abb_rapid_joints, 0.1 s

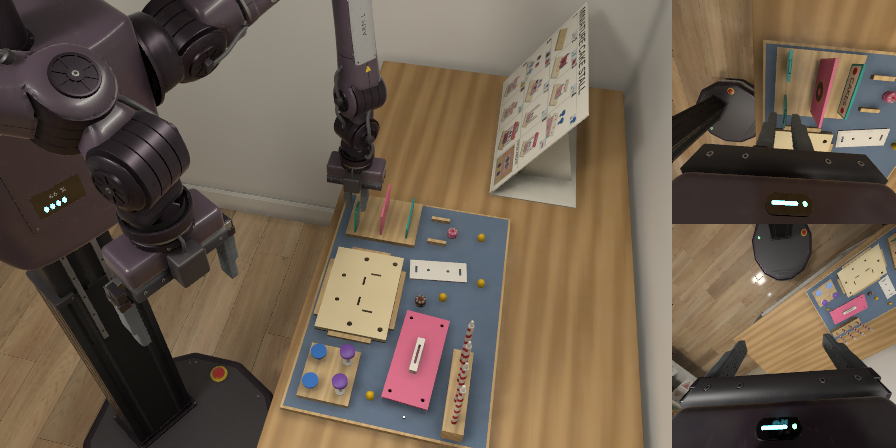R joints 162 10 -127 113 -40 57 -164, 376 -15 520, 0 0 -100, 0 100 0, 110. L joints -19 108 -59 113 -10 -5 40, 157 494 97, 0 0 -100, 87 50 0, 20. Torso joints 894. Base. Camera 782 -181 1114, -46 45 -76, 72 70 -2
T_ROB_R: MoveAbsJ [161.7,10.1,-127.3,113.3,-39.7,56.6,-164.3], vmax, fine, tool0;
T_ROB_R: g_MoveTo 110.0;
T_ROB_L: MoveAbsJ [-19.3,107.8,-58.9,112.6,-10.2,-5.5,40.3], vmax, fine, tool0;
T_ROB_L: g_MoveTo 20.5;
Set_torso [894.3];
Set_base [0.0,0.0,0.0];

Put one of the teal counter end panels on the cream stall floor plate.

T_ROB_L: MoveAbsJ [-19.8,104.0,-57.8,109.7,-11.3,-6.2,39.2], vmax, fine, tool0;
Set_base [0.1,0.0,0.0];
